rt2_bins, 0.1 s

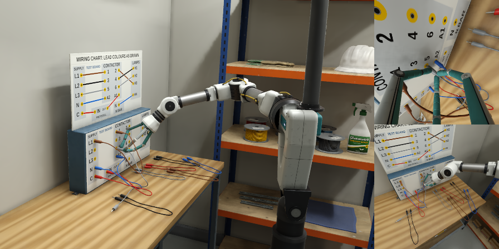R 714 -349 992, 66 26 -71, -73 48 -50, 11, tips 0 -21 199, 6 4 198, -7 4 198. Base. Camera 269 1229 1525, 10 -97 -24, -99 -11 5

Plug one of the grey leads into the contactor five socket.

0 131 127 128 128 128 128 255 128 128 128 128 128 128 128 128 128 128 128 128
